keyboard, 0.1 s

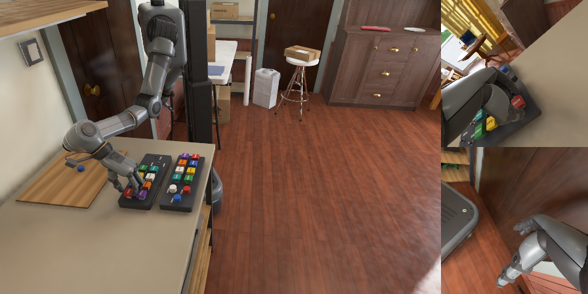R -395 900 1676, 23 97 8, -90 25 -35, 96, tips 17 -13 122, 29 106 123, 6 107 125, -18 107 121. L -299 608 613, 2 100 -1, -99 2 17, 31, tips 17 -22 124, 26 -71 124, 6 -69 124, -13 -42 57. Base. Camera 1468, 0 58 82, 100 -1 0

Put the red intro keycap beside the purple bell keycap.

L> z2
